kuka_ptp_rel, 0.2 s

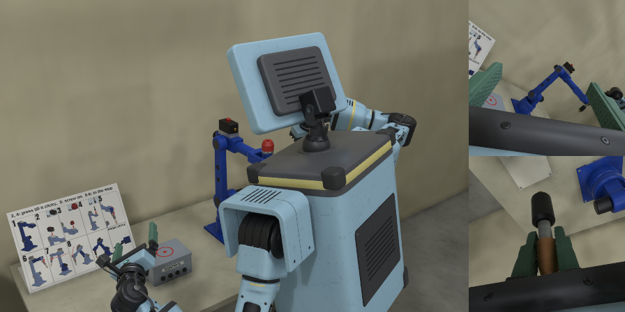R joints 109 95 -87 120 -102 87 -127, 373 -519 405, 32 -17 -93, 48 88 0, 21. L joints 2 25 26 123 -67 54 -26, 406 301 417, 66 -72 19, -68 -47 56, 110. Torso joints 500. Base. Camera -490 1024 1133, 56 -73 -39, -80 -61 -1

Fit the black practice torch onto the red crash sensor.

R: PTP_REL {A1 2.84, A2 -4.66, A3 5.63, A4 -3.02, A5 5.27, A6 6.24, A7 -5.12}
R: GRIP(0.0)
L: PTP_REL {A1 0.02, A2 0.01, A3 -0.01, A4 -0.05, A5 0.01, A6 0.01, A7 -0.01}
